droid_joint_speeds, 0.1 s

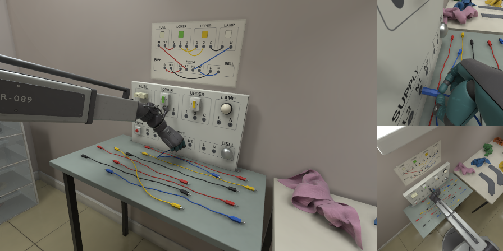R joints -16 76 152 -39 -56 125, 776 108 844, 51 24 -82, 18 -97 -17, 0, tips 15 38 104, 20 53 102, 6 33 78, -8 30 71, -16 30 61. Torso joints 667. Base. Camera 239 -446 1191, 70 65 -29, 70 -71 8

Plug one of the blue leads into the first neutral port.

[0.00, 0.01, 0.012, 0.01, -0.01, -0.01, 1.00, 0.000, 0.012, -0.011, -0.003, -0.009, -0.009, 0.000, -0.003, -0.012, 0.001, -0.003, -0.011, 0.000, 0.000, 0.000, 0.000, 0.000, 0.000, 0.00]
